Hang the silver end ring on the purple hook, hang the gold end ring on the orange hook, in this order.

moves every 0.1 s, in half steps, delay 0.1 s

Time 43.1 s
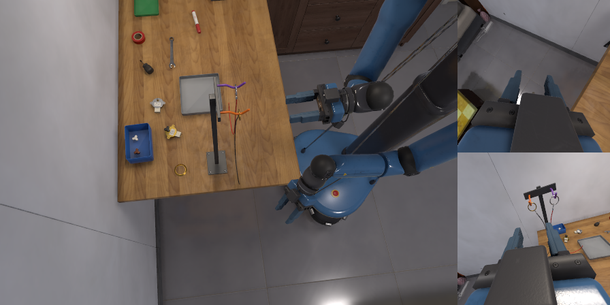C570 R537685349401512489490511599050e614739402 L546772292458574447452531582049e648745333

hold
hold
hold
hold
hold
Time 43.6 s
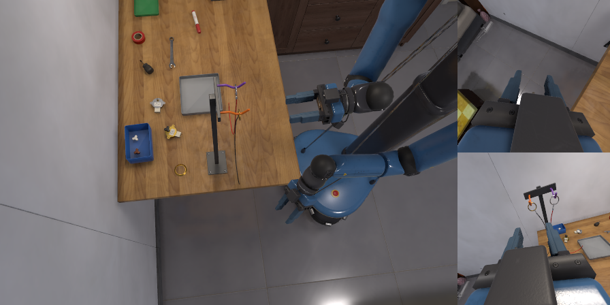C570 R537685349401512489491511599050e614739402 L546772292458574447452531582049e648745333

hold
hold
hold
hold
hold
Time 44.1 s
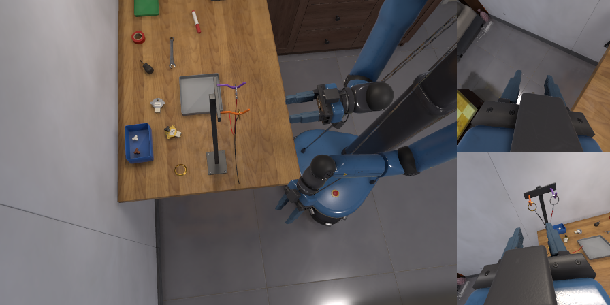C570 R537685349401512489491511599050e614739402 L546772292458574447452531582049e648745333

done
